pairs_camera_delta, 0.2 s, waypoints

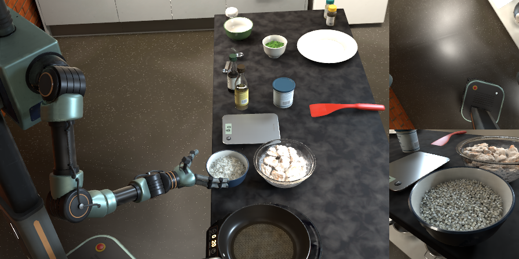R 58 128 1762, 83 -23 51, 54 54 -64, 126, tips 0 -91 135, 12 89 137, -12 89 137. L -545 -504 1820, 26 39 88, 81 41 -42, 126, tips 0 75 145, 12 -74 147, -12 -74 147. Camera 1396, -8 -73 -68

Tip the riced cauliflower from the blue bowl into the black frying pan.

R: position x=+19 y=+24 z=+26 rotation rx=-0.1 ry=+2.1 rz=+2.9 thumb thumb_x=+0 thumb_y=+3 thumb_z=+2 index index_x=+0 index_y=-3 index_z=+2 middle middle_x=+0 middle_y=-3 middle_z=+2 | L: position x=+0 y=+0 z=+0
